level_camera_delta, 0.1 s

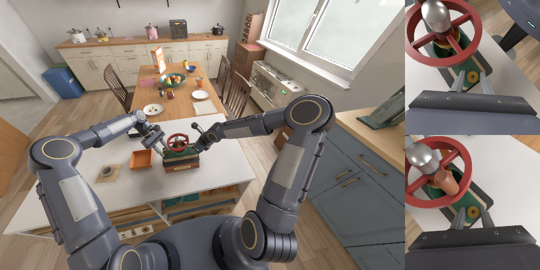R -48 598 456, -49 83 26, 48 0 88, 35. L -202 595 429, 49 83 -27, -48 0 -87, 35. Base. Camera 720, 0 73 68, 100 0 0

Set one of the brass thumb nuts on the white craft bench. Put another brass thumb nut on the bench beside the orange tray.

R500499501501528500482 L500500499499527501482 B500500500
